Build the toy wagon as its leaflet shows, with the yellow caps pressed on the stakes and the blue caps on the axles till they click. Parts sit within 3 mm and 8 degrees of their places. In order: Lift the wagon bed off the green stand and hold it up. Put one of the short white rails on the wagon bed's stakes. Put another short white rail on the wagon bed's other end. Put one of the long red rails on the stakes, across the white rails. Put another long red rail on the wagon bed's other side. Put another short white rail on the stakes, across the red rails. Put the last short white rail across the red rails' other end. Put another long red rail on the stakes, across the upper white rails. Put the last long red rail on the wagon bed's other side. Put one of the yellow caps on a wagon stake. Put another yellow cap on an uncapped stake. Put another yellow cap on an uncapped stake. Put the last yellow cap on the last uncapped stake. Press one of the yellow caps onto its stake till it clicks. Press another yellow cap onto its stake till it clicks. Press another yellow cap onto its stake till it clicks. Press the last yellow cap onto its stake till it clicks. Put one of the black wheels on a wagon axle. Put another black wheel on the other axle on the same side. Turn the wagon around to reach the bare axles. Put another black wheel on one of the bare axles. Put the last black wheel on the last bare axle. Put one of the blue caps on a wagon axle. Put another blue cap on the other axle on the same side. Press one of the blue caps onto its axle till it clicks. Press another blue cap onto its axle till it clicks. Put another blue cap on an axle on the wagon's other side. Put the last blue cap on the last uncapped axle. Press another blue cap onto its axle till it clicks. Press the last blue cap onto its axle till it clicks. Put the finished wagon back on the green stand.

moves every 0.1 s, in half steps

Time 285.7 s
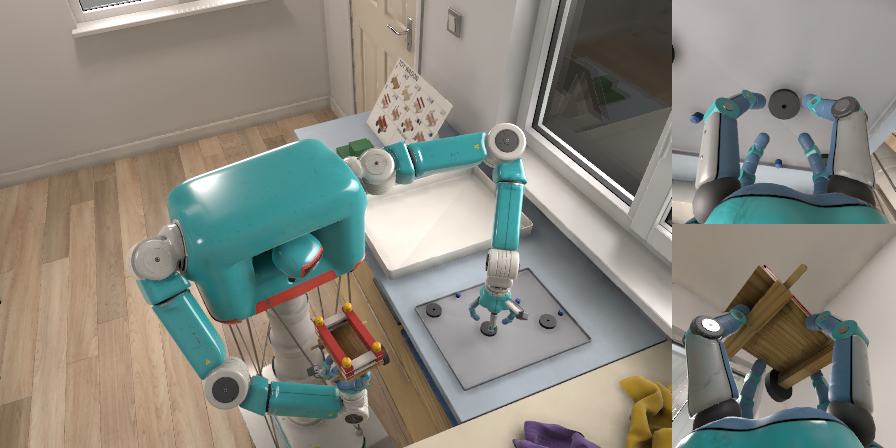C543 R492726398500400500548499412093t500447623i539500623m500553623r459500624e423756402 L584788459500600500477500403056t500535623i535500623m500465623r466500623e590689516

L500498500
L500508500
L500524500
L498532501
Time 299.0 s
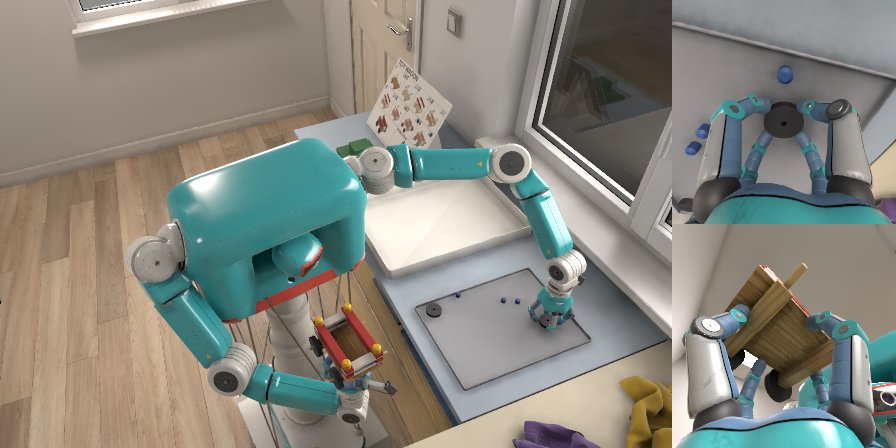C543 R492726398500400500452500588093t500447623i539500623m500553623r459500624e423762413 L624797463500600500597500478042t500528623i528500623m500472623r472500623e591693504

Ri451502471r549502471 Lt500489496i483500493m500517493r517500493
Ri451502471r549502471 Lt500487495i481500492m500519492r519500492
Ri451502471r549502471 L498482501i483500493
Ri451502471r549502471 L497454499m500517493
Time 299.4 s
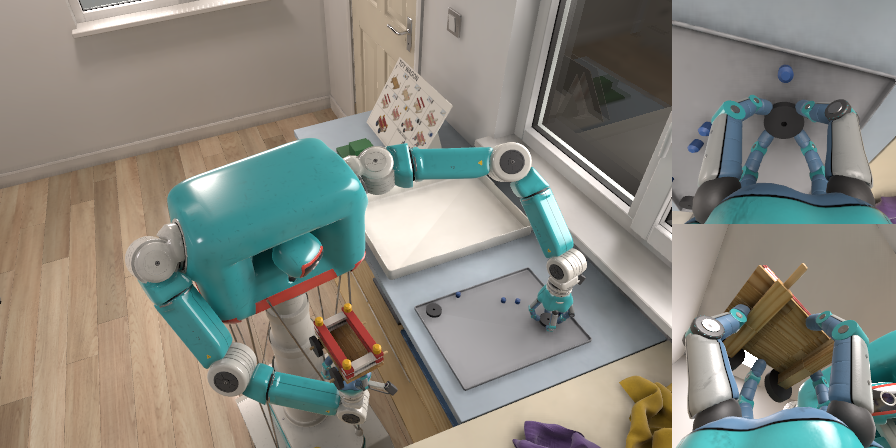C543 R492726398500400500452500588093t500447623i539500623m500553623r459500624e423762413 L624795463500600500598500478039t500526622i526500622m500474622r474500622e591692504

Ri451502471r549502471 L484428487495504503500
Ri451502471r549502471 L460412469484510508500
Ri451502471r549502471 L436416451473518513500
Ri451502471r549502471 L417436437465522516500
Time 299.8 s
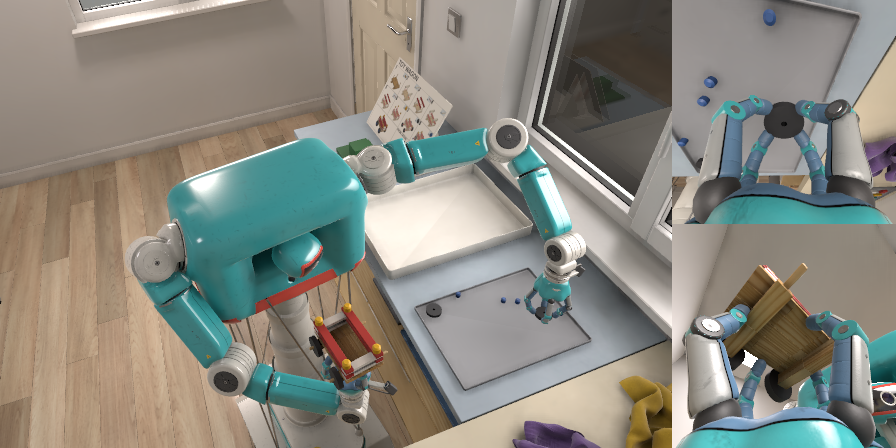C543 R492725398500400500452500588093t500447623i539500623m500553623r459500624e423762413 L614778455493599486595502468038t500526622i526500622m500474622r474500622e590683513

Ri451502471r549502471 L405452429462524518500
Ri451502471r549502471 L400456429461526521500
Ri451502471r549502471 L399452435461526521500
Ri451502471r549502471 L399450438458526520500
